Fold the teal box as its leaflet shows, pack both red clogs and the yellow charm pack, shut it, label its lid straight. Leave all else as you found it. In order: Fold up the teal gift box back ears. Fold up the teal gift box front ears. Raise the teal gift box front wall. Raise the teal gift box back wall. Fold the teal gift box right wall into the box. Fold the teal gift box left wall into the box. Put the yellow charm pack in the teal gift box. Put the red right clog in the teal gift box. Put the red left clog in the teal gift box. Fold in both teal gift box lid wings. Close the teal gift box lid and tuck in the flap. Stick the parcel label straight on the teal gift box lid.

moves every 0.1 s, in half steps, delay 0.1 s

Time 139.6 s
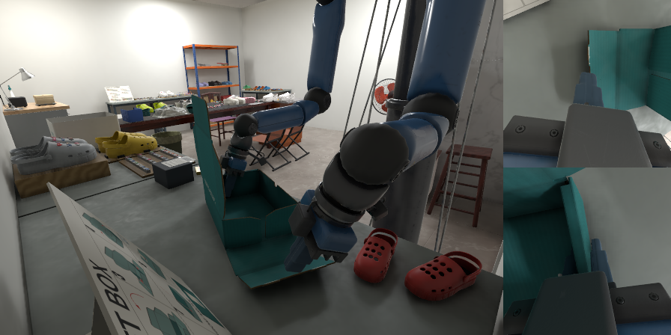C520 R474594442466593488466500594014e558527495 L514583338458589519480470593000e592526387

L489556507505478503500
L495518504502494501500
hold
L499502502
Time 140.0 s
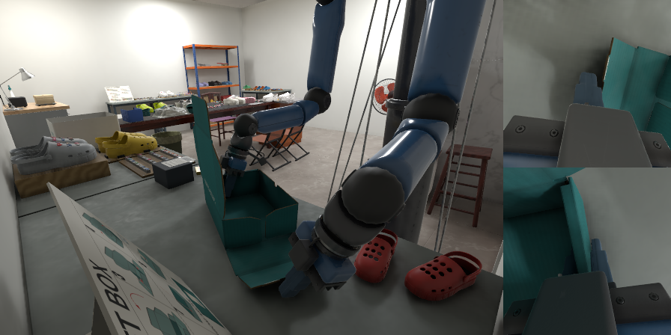C520 R474594442466593488466500594014e558527495 L512592339454587517467466588000e592526388

hold
hold
L499502502
L501502503
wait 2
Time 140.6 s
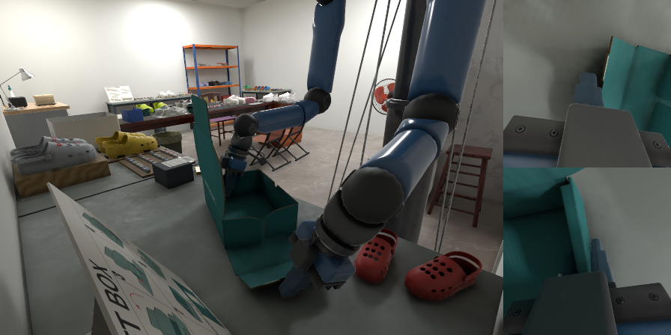C520 R474594442466593488466500594014e558527495 L513592340454587517467466588000e592527388

hold
L491498508502498501510
L485492519503498502517
L485474522506500501500
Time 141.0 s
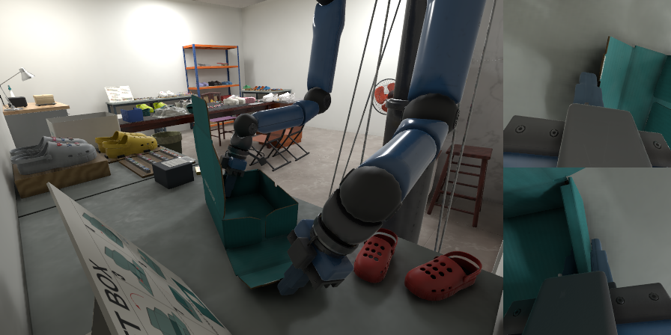C520 R474594442466593488466500594014e558527495 L511591341453587517467465587000e593527389

L488458525508502502536
L485452531511500504500
L483452539518500505531
L479458550525500509500
